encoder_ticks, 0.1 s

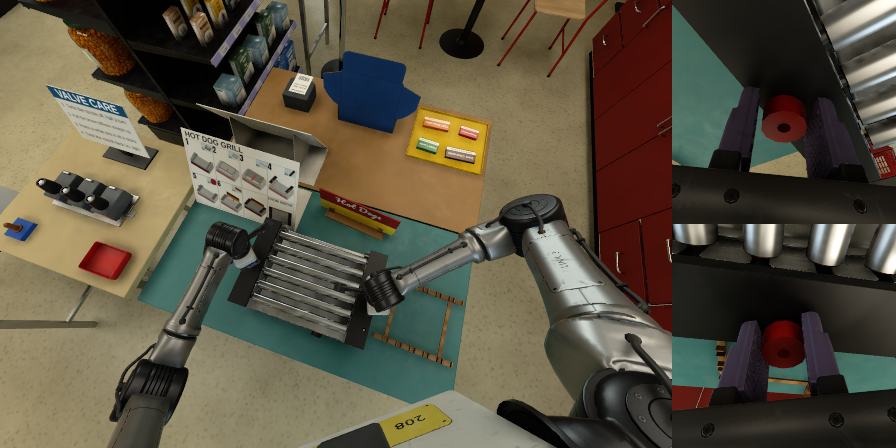R joints 49 38 -111 120 36 -72 -155, 249 -139 170, 0 0 -100, 96 -29 0, 28. L joints 23 22 -41 87 32 -92 140, 474 177 171, 0 0 -100, -97 -24 0, 36. Torso joints 620. Base. Head -17 69. Camera 213 -16 943, 34 -11 -93, -29 -96 0
2610,2480,783,3415,2458,1224,283,28,2313,2300,1580,3041,2407,1004,3642,36,620,0,0,2048,1853,2831

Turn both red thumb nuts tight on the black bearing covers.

2610,2479,784,3415,2457,1224,284,0,2313,2300,1580,3042,2405,1004,3644,0,620,0,0,2048,1853,2831
